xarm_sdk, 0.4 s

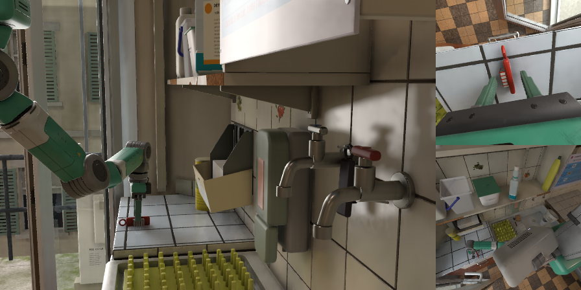R 469 -318 40, 0 4 -100, 100 7 0, 50. Base. Camera -1055 -336 493, 98 -17 -14, -17 -99 0
arm.set_servo_cartesian([469.3, -317.6, 39.7, 179.7, -2.1, 93.8])
arm.set_gripper_position(390)
base.move(0.0, 0.0, 0.0)

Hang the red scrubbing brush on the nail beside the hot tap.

arm.set_servo_cartesian([467.7, -322.3, 25.0, 180.0, -17.4, 92.9])
arm.set_gripper_position(385)
